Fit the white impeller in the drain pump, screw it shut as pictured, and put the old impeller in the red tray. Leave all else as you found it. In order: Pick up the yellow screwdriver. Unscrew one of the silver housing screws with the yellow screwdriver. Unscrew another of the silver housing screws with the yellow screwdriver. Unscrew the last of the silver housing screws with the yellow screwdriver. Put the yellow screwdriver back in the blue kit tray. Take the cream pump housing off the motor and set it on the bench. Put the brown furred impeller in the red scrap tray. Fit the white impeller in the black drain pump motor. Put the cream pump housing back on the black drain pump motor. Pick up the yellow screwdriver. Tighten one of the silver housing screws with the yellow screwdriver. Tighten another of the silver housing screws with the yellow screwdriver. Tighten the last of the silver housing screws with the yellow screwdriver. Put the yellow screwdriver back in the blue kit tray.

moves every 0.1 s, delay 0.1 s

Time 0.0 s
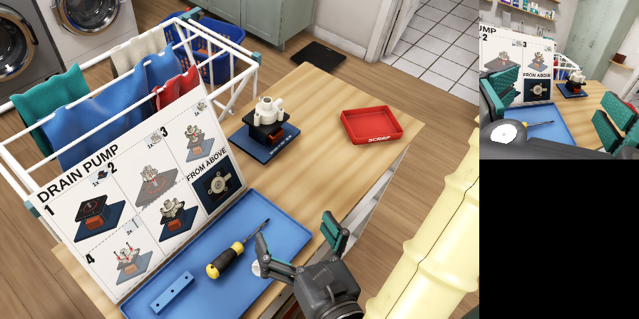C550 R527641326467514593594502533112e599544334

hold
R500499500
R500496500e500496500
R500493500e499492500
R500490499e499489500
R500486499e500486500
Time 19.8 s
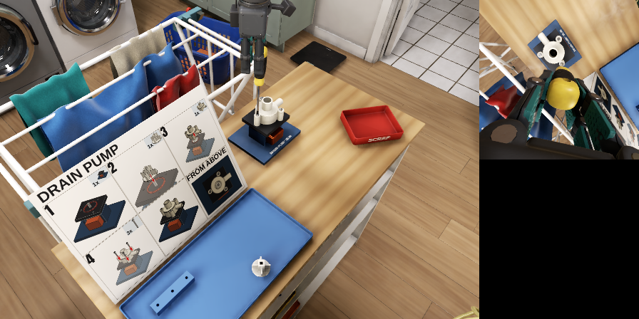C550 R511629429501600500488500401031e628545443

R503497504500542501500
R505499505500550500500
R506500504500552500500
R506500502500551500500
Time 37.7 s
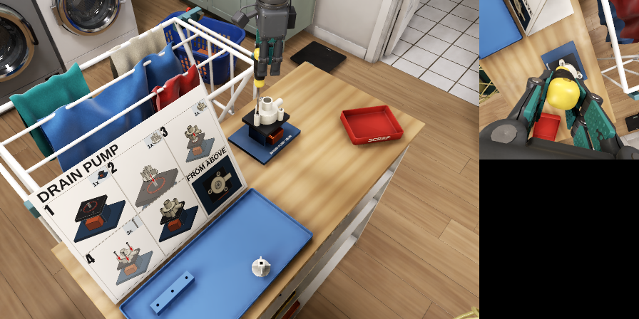C550 R520629428499600499480501598031e633530441

R498504507501450499500e500514504
R497504507501450499500
R496504506501450499500
R495504505501450500500
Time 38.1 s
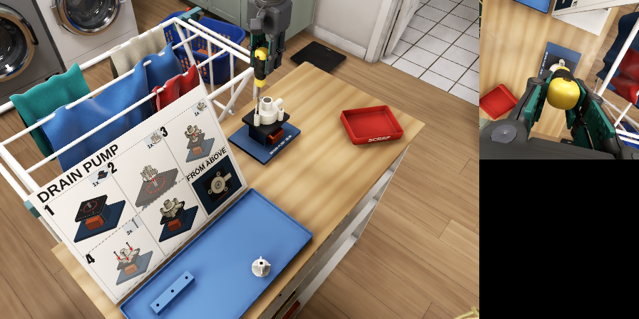C550 R519629431500600499418500557031e633535443

R494504503502450500500
R493504502502450500500
R493504501502450500500
R493504500501450500500
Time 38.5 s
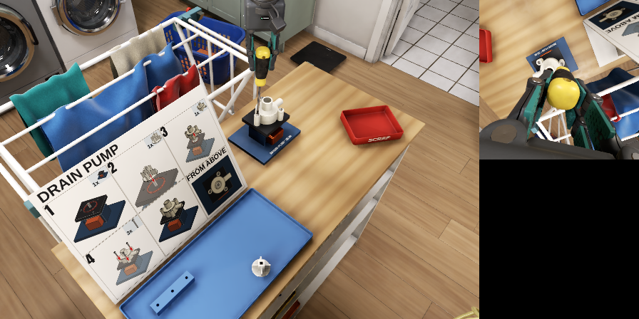C550 R516629432500600499401500484031e632538443

R493504498501449500500
R493504497501449500500
R494503496501448501500e498512502
R495501495500447501500e499510502
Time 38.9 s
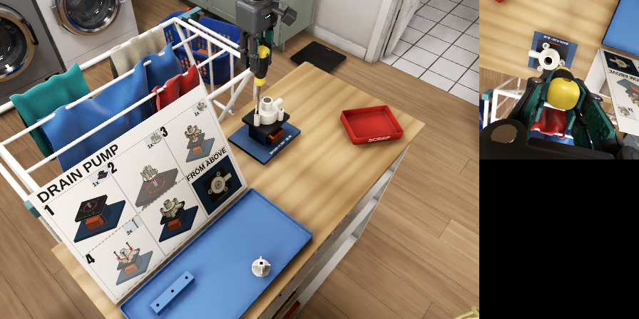C550 R513629431501600500440500420031e629541443

R497499495500455501500e500505501
R498495497500477501500
R500493500501502501500
R502494503501528501500
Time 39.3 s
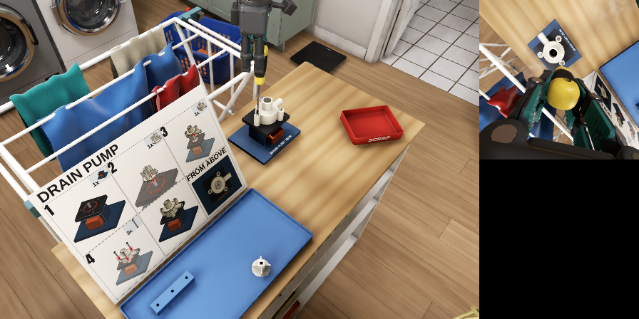C550 R512628430500600500485500401031e628543443

R504498504500545500500
R505500505499550500500
R506500504500550500500
R507500502500549500500
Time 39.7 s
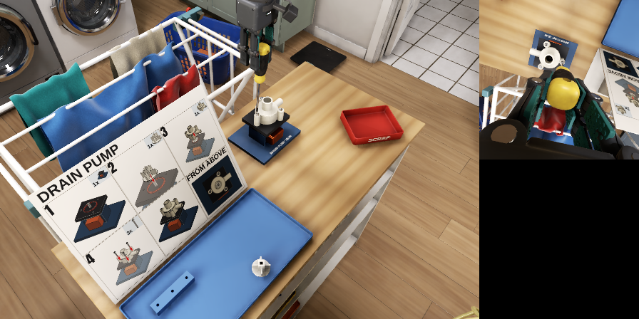C550 R514628432500600500428500431031e630541443

R507498500500549500500
R507499499500549500500
R507499498500550500500
R507500497500550500500
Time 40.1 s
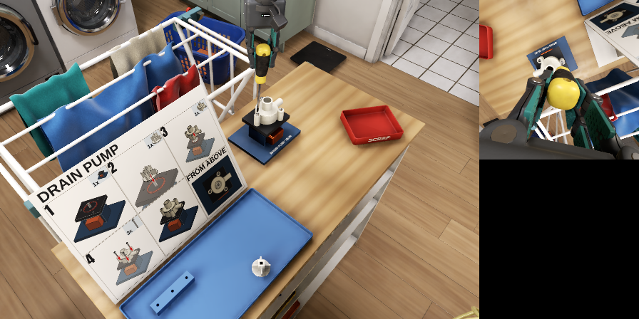C550 R517628432500600500400500500031e632537443

R505499495500549500500e505495500
R505500494500550500500e502494499
R504499494500550500500e501491498
R503499493500550501500
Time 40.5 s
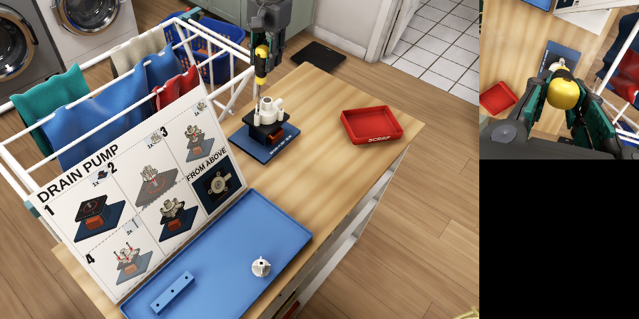C550 R519628430500600500428500569031e633534443

R502500492500550501500
R500499492500549500500
R498499493500549500500
R497499492500549500500
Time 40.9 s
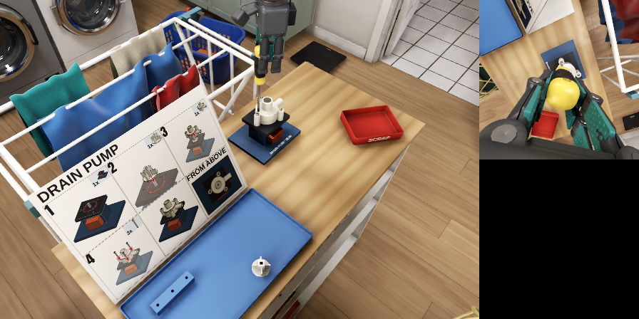C550 R520628427500600500496500600031e632529441

R497499493500550500500
R495499494500550501500
R494500495500550501500
R493499496500550500500
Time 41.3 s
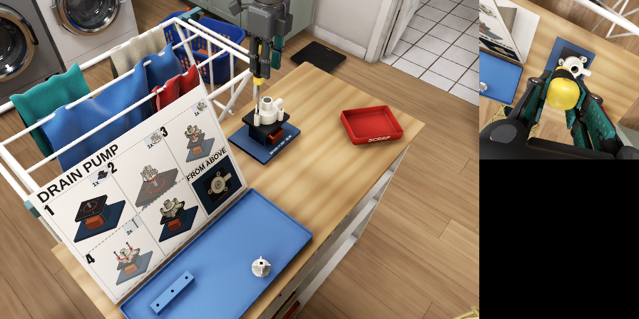C550 R518628424500600500566500575031e629524438

R493499497500551500500
R493500499500552500500
R493499500500552501500e483474482
R494499501500543501500e483475482
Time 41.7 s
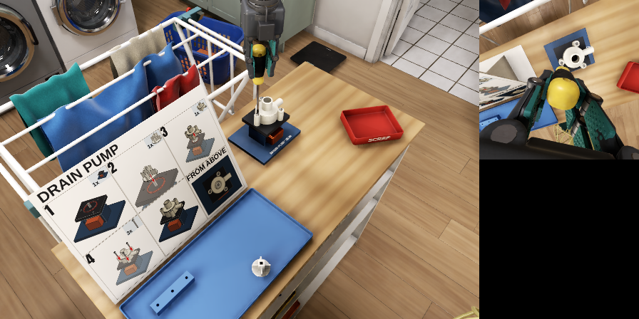C550 R515628424500600499600500505031e624519435

R496498500501523500500
hold
hold
hold
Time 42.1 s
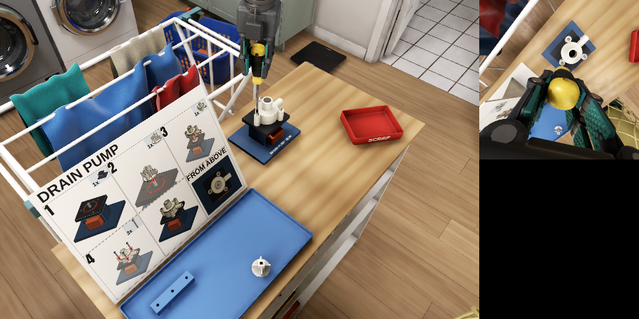C550 R514628424500600500597500475031e619512430

R500499499500500500500
hold
R500503499
R501508500
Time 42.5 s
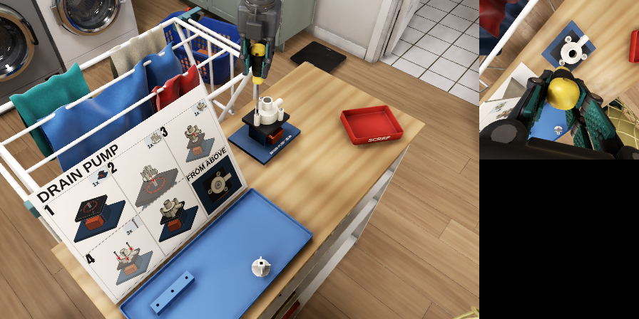C550 R514628424500600500597500475031e619512430

R501508500500495500500
R501504499500487500500
R503504499500475500500
R505504499499464500500
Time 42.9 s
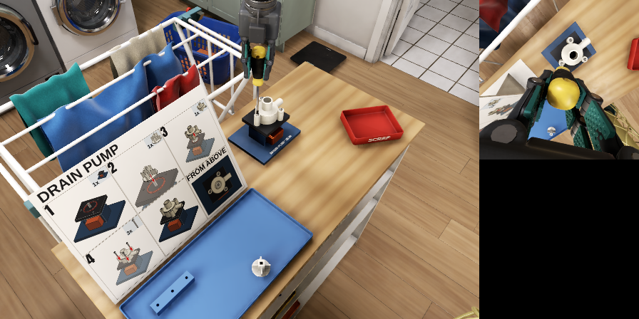C550 R514629424500600501599500489031e619513430

R507504500499456500500e516522516
R508504501499450500500e516524516
R508504502499448500500e515520513
R507504503499448499500e513518511
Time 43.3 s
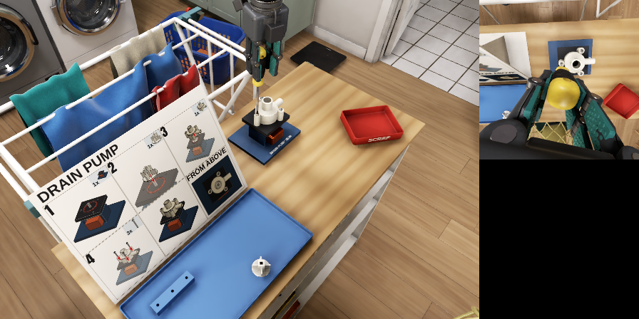C550 R517629424500600501583500555031e625520435

R506504504499449499500
R505504505499450499500
R504504506500450499500
R503504507500450499500
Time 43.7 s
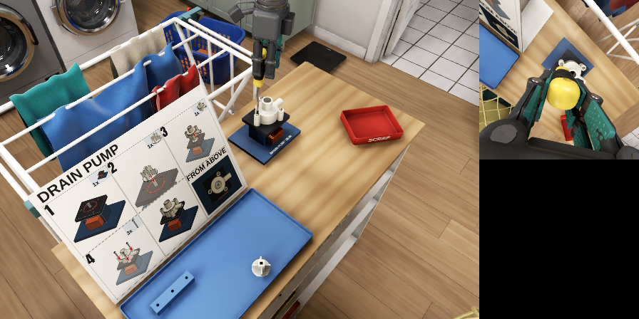C550 R519629426499600500521500598031e630526439

R502504507500450499500
R500504507501450499500
R499504507501451499500
R498504507501450499500
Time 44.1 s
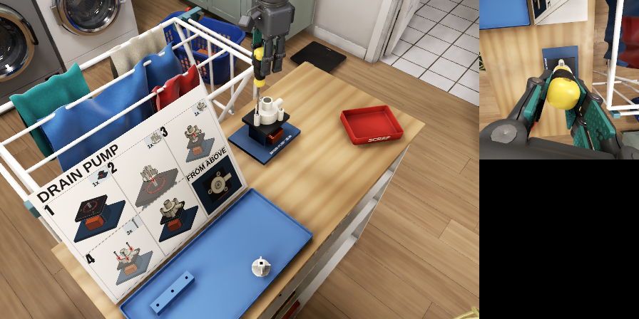C550 R519629429499600500448500585031e633531442

R496504506501450499500
R495504505501451499500
R495504504501450499500
R494504503502450500500
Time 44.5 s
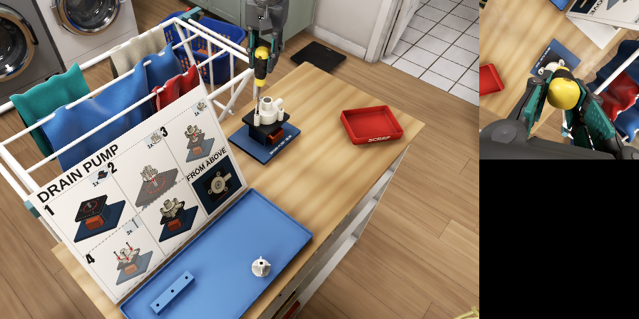C550 R517629431500600499404500527031e632535443

R494504501502450500500e496512502
R493504501501450500500
R493504500501450500500
R493504498501449500500
